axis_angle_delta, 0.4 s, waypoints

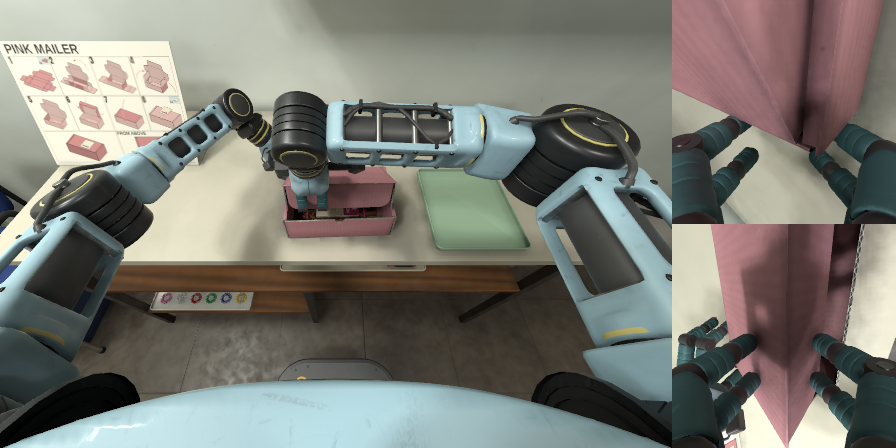R 472 46 894, 42 1 -91, -91 -4 -42, 43, tips 19 -29 131, 19 30 131, -19 30 131, -19 -29 131. L 616 82 807, 3 -61 -79, -4 79 -61, 46, tips 18 31 131, 19 -31 131, -19 -30 131, -19 30 131. Base. Head 0 56. Camera 124 1 1280, 55 0 -83, 0 -100 0

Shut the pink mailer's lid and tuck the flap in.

right position: -1.4 0.0 -2.8; rotation: 0.06 -1.00 0.00 4.8; gripper: 5.4; thumb: -0.1 -0.7 0.0; index: 0.0 0.4 0.0; middle: 0.0 0.4 0.1; ring: 0.0 -0.7 0.0
left position: 0.0 0.0 0.0; rotation: 0.07 0.21 0.97 0.3; gripper: 4.7; thumb: 0.0 0.0 0.0; index: 0.0 0.0 -0.1; middle: 0.0 0.0 0.0; ring: 0.0 0.0 0.0
base: 0.0 0.0 0.0
head: 0.4 -0.5
